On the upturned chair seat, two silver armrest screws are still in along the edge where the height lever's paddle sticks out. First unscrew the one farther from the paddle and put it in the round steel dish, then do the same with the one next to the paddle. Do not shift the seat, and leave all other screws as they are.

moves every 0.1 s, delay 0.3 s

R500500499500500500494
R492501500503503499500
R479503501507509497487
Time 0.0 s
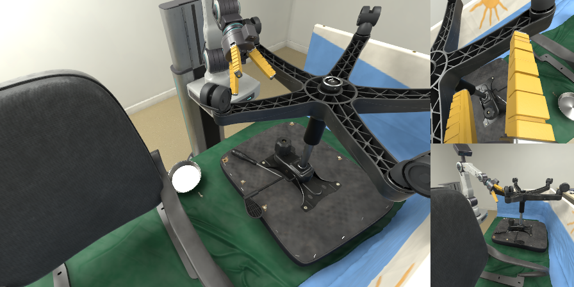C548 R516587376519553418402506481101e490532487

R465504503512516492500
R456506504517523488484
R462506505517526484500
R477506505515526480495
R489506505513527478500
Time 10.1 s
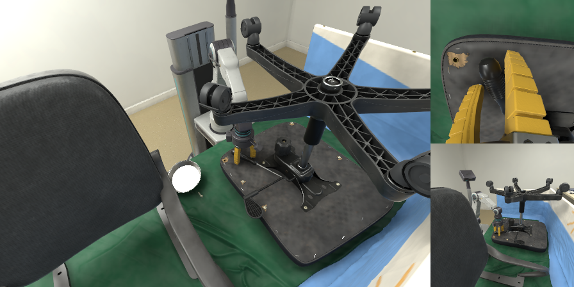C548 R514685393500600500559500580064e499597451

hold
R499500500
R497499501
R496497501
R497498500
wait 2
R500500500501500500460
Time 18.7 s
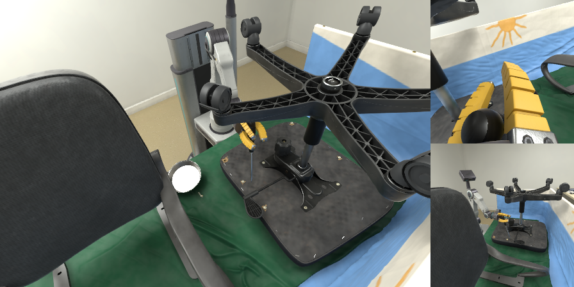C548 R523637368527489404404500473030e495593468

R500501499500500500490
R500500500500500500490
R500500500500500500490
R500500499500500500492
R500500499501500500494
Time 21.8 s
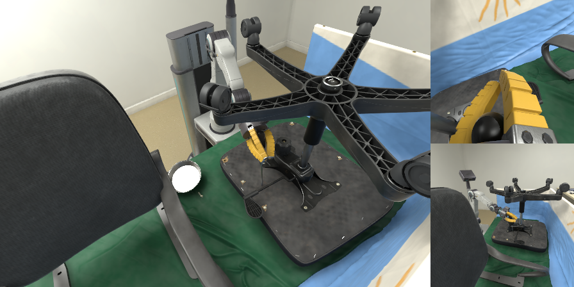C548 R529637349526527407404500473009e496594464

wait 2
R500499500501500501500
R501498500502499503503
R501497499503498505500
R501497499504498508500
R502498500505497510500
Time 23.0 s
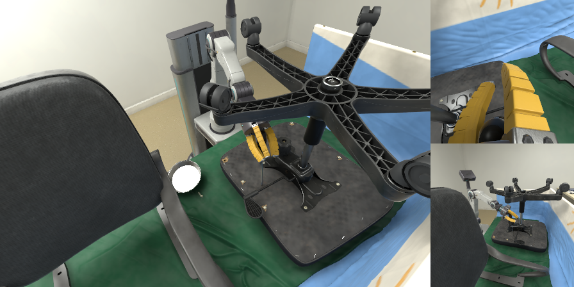C548 R530635350525541412407485466026e496594465

R502506504506493513500
R501507504507493512500
R500507503507494511500
R500506503506495509500
R500505502505496506500
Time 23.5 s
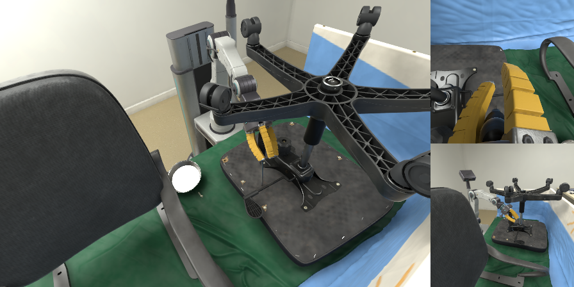C548 R531638352524557421419467452026e497594463

R500504501504498504500
hold
R499501500
hold
hold
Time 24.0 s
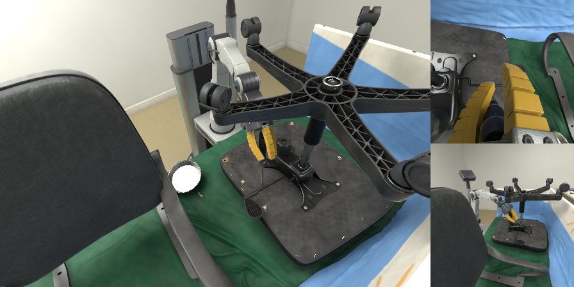C548 R531640353522568430427463442026e498595459

R500501498500500500504
R500502498
R500503498
R500504499
R500504498
R500505498
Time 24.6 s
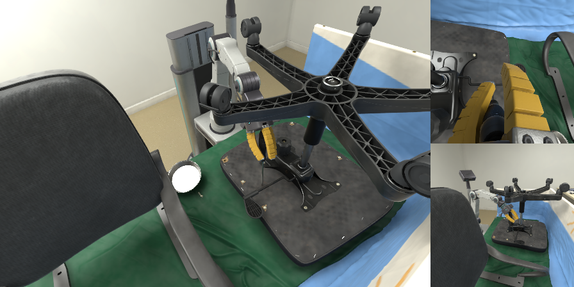C548 R531640353522568430427463442026e498595459

hold
R499506499502500501500
R499507500504500501500
R499507500506500502500
R499508502508500503500
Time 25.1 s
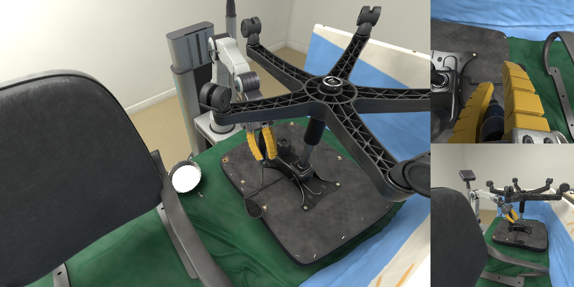C548 R531640354521568430427464442032e498595459

R498508503509500503500
R498508504510500503500
R498507504510500504500
R497507505511500504500
R496508505511500504500
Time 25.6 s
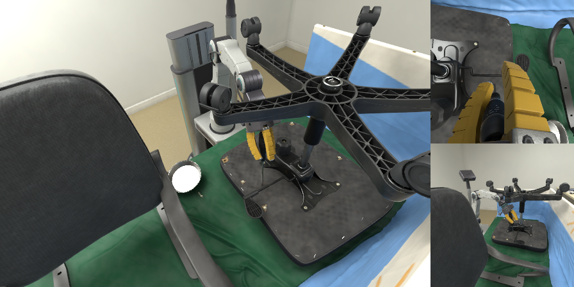C548 R530643356518579441429469437032e499596456

R496508505511500504500
R496507506512500504500
R496507506512500504500
R496506505511500504500
R497507505510500504500
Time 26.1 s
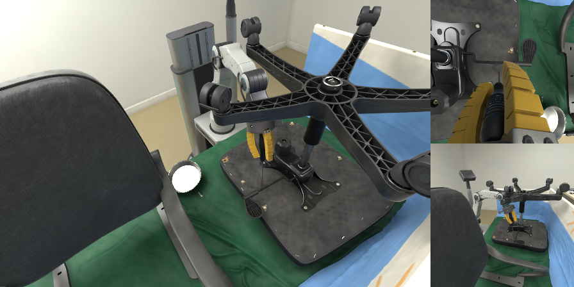C548 R529645359513590458430478432032e502599449

R498506504509500503500
R498506504508500503500
R498506503507500502500
R499506501505500502500
hold
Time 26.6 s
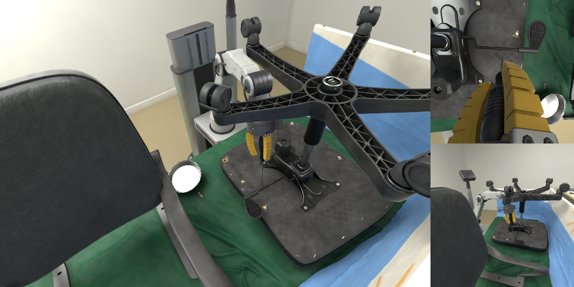C548 R528647363508597475431487428032e504603440

R500505499501500500468
hold
hold
hold
hold
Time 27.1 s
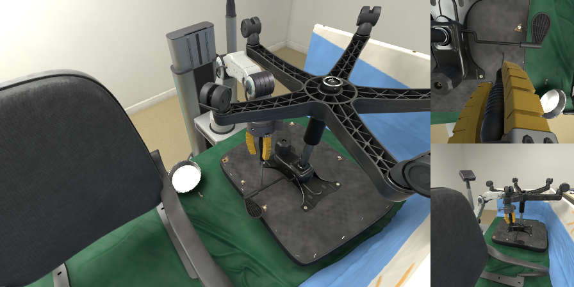C548 R528647364506598480432490428032e505604437

hold
hold
hold
R500506499
hold
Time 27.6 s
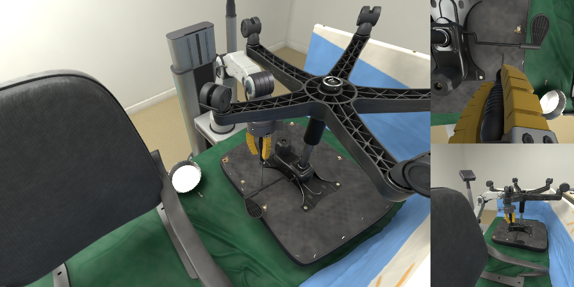C548 R528647364506598479432489428021e505604438

hold
hold
R499500498502508499500
R499497496503518497500
R499492495503529495500
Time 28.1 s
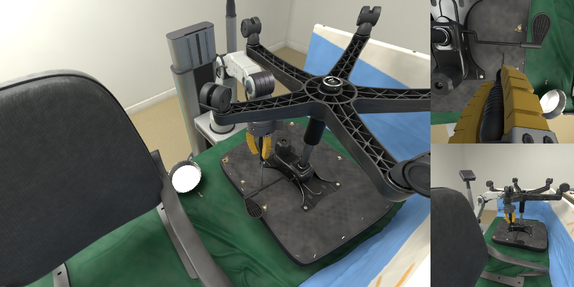C548 R528647364506598480432490428020e505604437

R497487497504537494500
R494489499504540494500
R491495499503541494500
R490498500502541494500
R490498501502541494500
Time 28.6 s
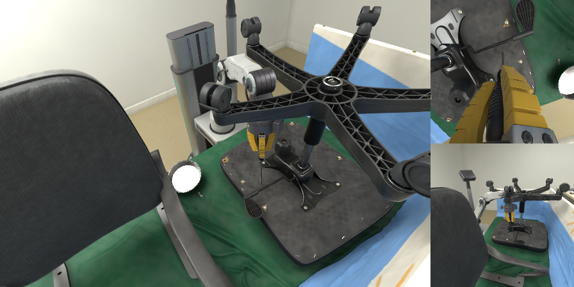C548 R527643363505598483406499467017e506607433

R489499501503541494500
R489499500503541494500
R489499500502541494500
R489499501502540494500
R489499501502540494500
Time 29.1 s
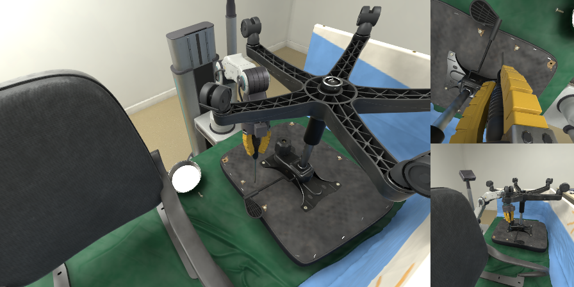C548 R521642363504599484410510543016e504607433

R489499500502541494500
R489499500502541494500
R489499501502541495500
R489500501502541495500
R490501501502541495500
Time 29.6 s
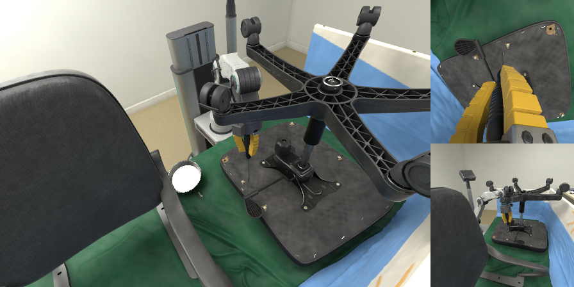C548 R516642364503599485467516593016e502606433

R492502501502539495500
R494503502502537495500
R495503502501531496500
R496502502501524497500
R497501501501517498500
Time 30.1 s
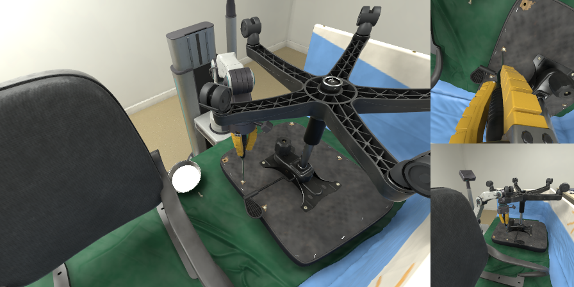C548 R511642365502599486541512591016e500605434

R498500500501511499500
R499500500
R500500500500501500500
hold
hold
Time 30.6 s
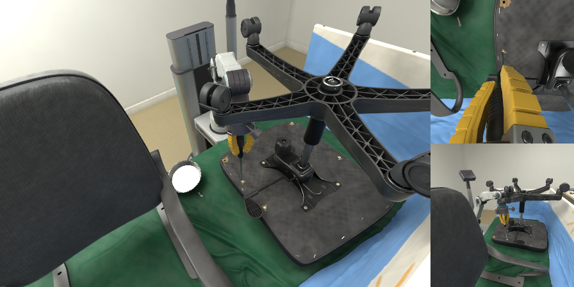C548 R509643365502599487570508571016e499605435

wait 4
R502500501
R504499501500499500500
hold
R501500500
hold
hold
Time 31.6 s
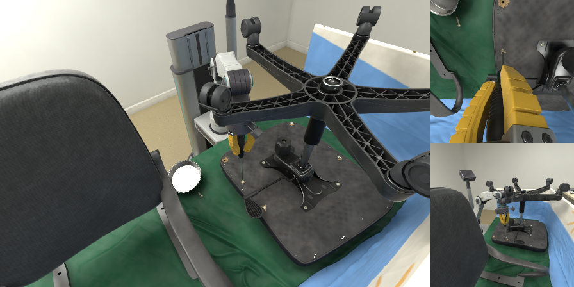C548 R510643366502599487570508571016e499605436

R501500499
hold
hold
hold
R500501499
R500504499
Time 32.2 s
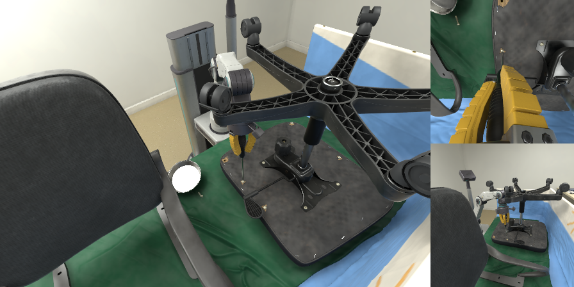C548 R511643365502599487570508571016e499605435

R500506499
R500505500500497500500
R500504500499484502500
R501503499499469504500
R502503499500462505500
R502503500500461505500
